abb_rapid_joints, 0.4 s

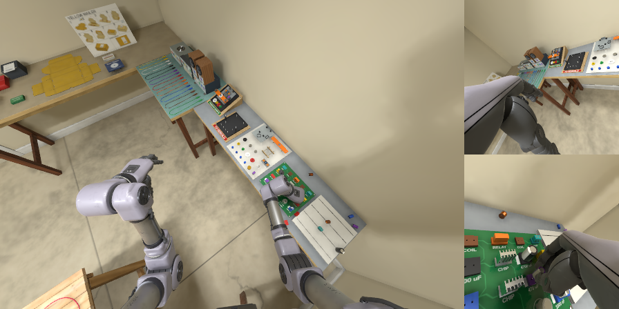R joints 1 -4 73 -43 -89 114, 360 -358 53, -2 -7 -100, -28 -96 7, 5, tips 13 39 123, 22 60 126, 5 59 126, -12 43 56, -28 40 51. L joints 8 -1 139 2 -106 -9, 428 265 374, 7 6 -100, -99 15 -6, 96, tips 15 12 123, 26 -105 124, 5 -106 125, -16 -106 122, -40 -102 103. Torso joints 738. Base. Head -6 64. Camera 221 -6 930, 43 -4 -90, -10 -100 0
T_ROB_R: MoveAbsJ [1.2,-3.8,72.5,-43.0,-88.7,113.9], vmax, fine, tool0;
T_ROB_R: g_MoveTo 4.9;
T_ROB_R: Set_thumb [12.6,39.5,122.7];
T_ROB_R: Set_index [21.6,59.9,125.7];
T_ROB_R: Set_middle [5.0,58.8,125.7];
T_ROB_R: Set_ring [-11.8,42.7,55.7];
T_ROB_R: Set_little [-27.8,40.5,50.8];
T_ROB_L: MoveAbsJ [7.9,-0.9,138.8,1.7,-106.4,-9.2], vmax, fine, tool0;
T_ROB_L: g_MoveTo 96.0;
T_ROB_L: Set_thumb [15.0,12.2,123.0];
T_ROB_L: Set_index [25.9,-105.4,124.4];
T_ROB_L: Set_middle [5.0,-106.2,125.3];
T_ROB_L: Set_ring [-16.1,-106.3,121.7];
T_ROB_L: Set_little [-39.7,-101.9,103.2];
Set_torso [738.0];
Set_base [0.0,0.0,0.0];
Set_head [-5.7,64.3];

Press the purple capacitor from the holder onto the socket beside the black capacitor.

T_ROB_R: MoveAbsJ [3.0,-5.1,67.6,-47.7,-89.9,118.6], vmax, fine, tool0;
T_ROB_R: g_MoveTo 0.0;
T_ROB_R: Set_thumb [23.7,85.5,90.1];
T_ROB_R: Set_index [19.5,30.9,111.1];
T_ROB_R: Set_middle [5.0,31.0,108.5];
T_ROB_R: Set_ring [-11.7,42.7,55.6];
T_ROB_R: Set_little [-27.5,40.2,51.0];
T_ROB_L: MoveAbsJ [7.8,-1.0,138.8,1.7,-106.4,-9.2], vmax, fine, tool0;
T_ROB_L: Set_thumb [15.0,11.9,123.1];
T_ROB_L: Set_little [-39.5,-102.2,103.5];
Set_base [0.1,0.0,0.0];
